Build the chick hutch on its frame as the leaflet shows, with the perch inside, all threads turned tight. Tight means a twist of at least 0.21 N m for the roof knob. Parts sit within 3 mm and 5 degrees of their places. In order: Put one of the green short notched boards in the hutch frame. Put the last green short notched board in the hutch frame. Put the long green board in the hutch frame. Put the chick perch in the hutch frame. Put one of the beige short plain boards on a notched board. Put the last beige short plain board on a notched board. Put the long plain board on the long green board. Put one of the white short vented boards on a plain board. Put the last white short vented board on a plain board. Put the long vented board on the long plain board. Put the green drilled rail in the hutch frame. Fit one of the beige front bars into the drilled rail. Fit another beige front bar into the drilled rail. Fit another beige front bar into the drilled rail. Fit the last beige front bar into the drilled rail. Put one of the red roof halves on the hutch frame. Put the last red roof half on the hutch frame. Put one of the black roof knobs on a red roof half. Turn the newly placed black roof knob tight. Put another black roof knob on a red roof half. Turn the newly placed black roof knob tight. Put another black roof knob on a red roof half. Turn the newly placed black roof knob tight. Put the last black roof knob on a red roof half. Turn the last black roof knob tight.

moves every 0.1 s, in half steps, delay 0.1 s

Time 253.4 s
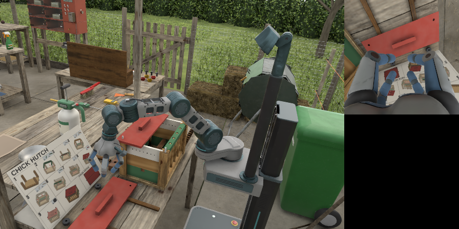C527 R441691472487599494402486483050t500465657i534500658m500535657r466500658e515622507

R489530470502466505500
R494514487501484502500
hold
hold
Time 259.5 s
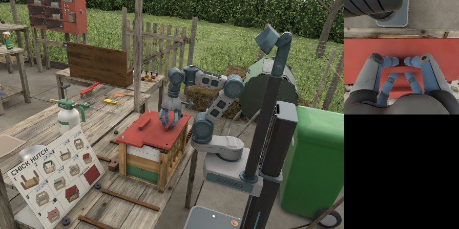C527 R511667547497600497410496456027t500477655i523500656m500523656r477500656e583607541

hold
hold
hold
hold
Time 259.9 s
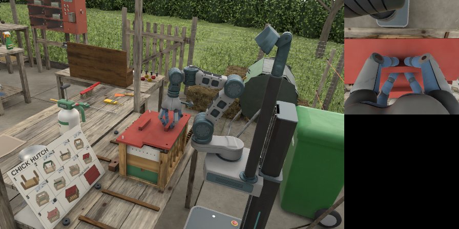C527 R511667547497600498410497456027t500477655i523500656m500523656r477500656e584607542

R500498500500502500500
R501502502
R501506502
R500508500
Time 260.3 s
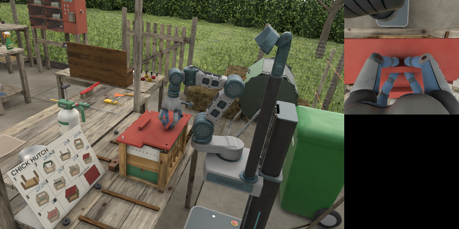C527 R511668547497600498410497456027t500477655i523500656m500523656r477500656e584607542

R500510500
R500510500
R500508500
R502508499
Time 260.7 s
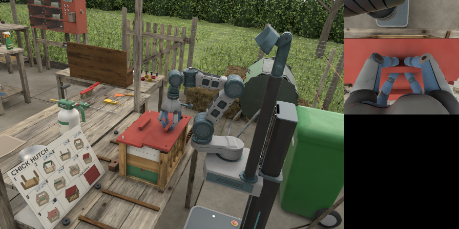C527 R510670547497600498410496456027t500477655i523500656m500523656r477500656e584607542

R502508499
R500504500
hold
Rt500520490i466499478r534499478
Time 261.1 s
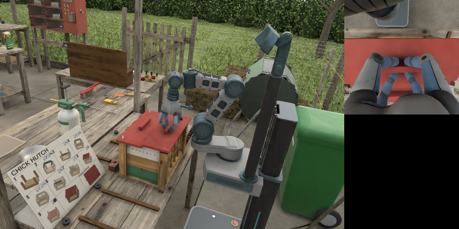C527 R510672547497600498410497457027t500477655i523500656m500523656r477500656e584607542

hold
R501500502
R501508502
R501514502
R502516499
R502512499i466499478r534499478
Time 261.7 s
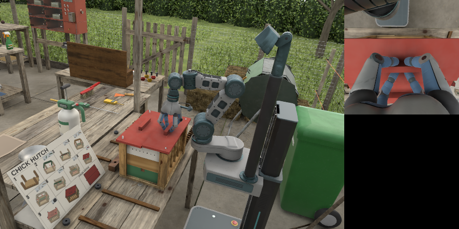C527 R510674547497600498410496456027t500477655i523500656m500523656r477500656e584607542

R500506500i466499478r534499478
Ri466499478r534499478
Ri466499478r534499478
Ri466499478r534499478
Rt500514493i475499486m500475486r525499486
Rt500504499i492500497m500492497r508500497
Rt500499500i501500500m500501500r499500500
Rt500497500i503500500m500503500r497500500
Rt500495500i506500500m500505500r495500500
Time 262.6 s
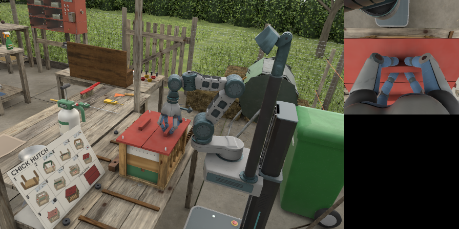C527 R510676547497600498410496456030t500476656i524500657m500525656r476500656e584607542

R500502500t500491501i509500500m500508500r492500500
Rt500490502i510500501m500509501r491500501
Rt500495501i505500501m500506501r494500501
R503496501t500496501m500502501r498500501
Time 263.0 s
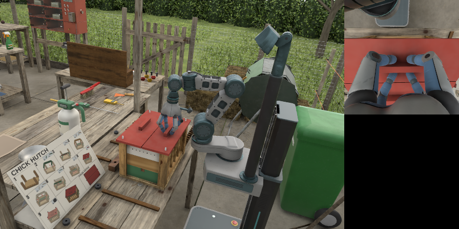C527 R510676547497600498410497456045t500468656i533500657m500532657r468500657e584607542

R503476501
R495456504501498502500t500499500e496498491
R478452519502484504500t500501500
R459462536502472504500
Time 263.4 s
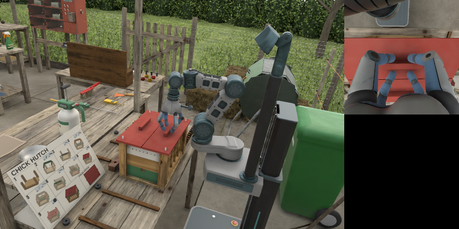C527 R510671547497600498410496456051t500464657i534500657m500534658r466500658e584607541

R435480560502468504500
R418492576502468505500
R409498582505468506500
R408500583507466506500
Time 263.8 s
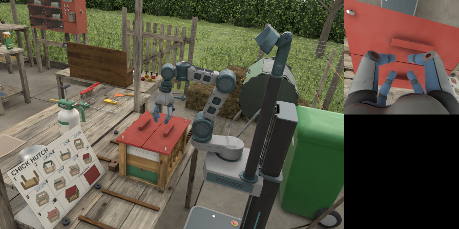C527 R497665559494600499423495437050t500466657i534500657m500534658r466500658e572602547

R409502582507464506500
R408502583508462508500
R408500583508462508500
R409504582508462508500
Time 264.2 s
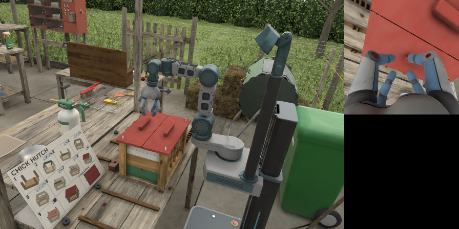C527 R477665577491600501443496418050t500466657i534500657m500534658r466500658e553600557

R411518581510462507500
R412532578511460506500
R418550571511460504500
R424568566509462505500
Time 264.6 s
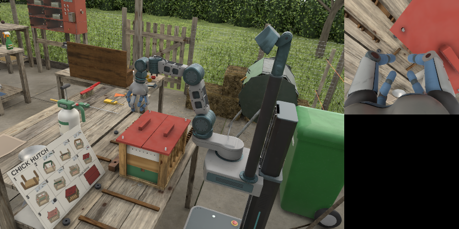C527 R458669594488599504469499405050t500466657i534500657m500534658r466500658e534605568

R433584561510462507500
R439592555511462506500
R441594550512464503500
R441594550511464504500
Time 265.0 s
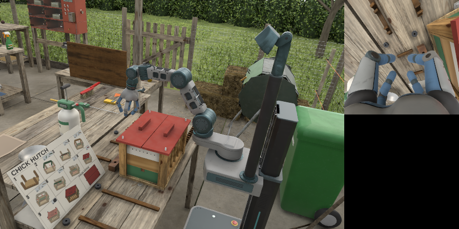C527 R443686608484599506498505400050t500466657i534500657m500534658r466500658e520615577

R443590549511464504500
R450580546511468504500
R462560532508478503500
R476538519505486502500
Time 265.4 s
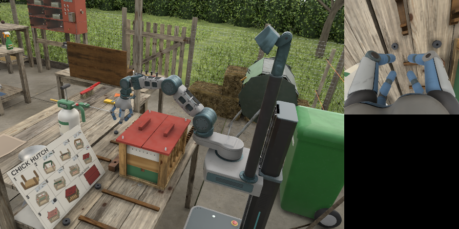C527 R431705618481598508524512404050t500466657i534500657m500534658r466500658e509629585

R488518508
hold
R500500500501500502500
R500498500
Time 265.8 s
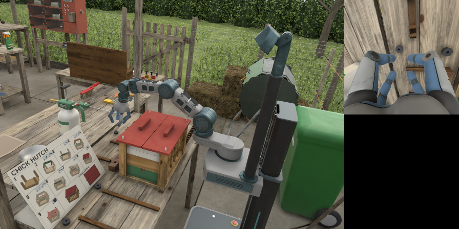C527 R428710621480598509530515406050t500466657i534500657m500534658r466500658e506634586

hold
hold
B501500500
B507500500
